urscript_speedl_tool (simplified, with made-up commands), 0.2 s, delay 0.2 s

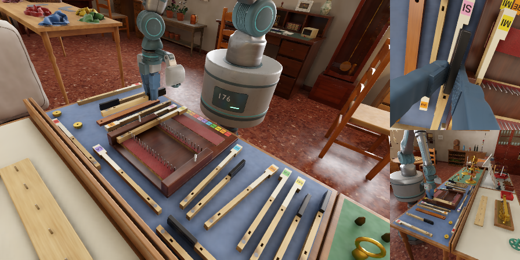R -126 370 684, 1 100 0, 73 -1 -68, 11. Base. Camera 1196, 6 60 80, 100 -10 0

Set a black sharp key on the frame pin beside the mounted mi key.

speedl(in_tool([0.001, 0.121, 0.076, -0.02, -0.01, -0.02]), a=5)
rq_move(255)
set_base([0.000, 0.000, 0.00])
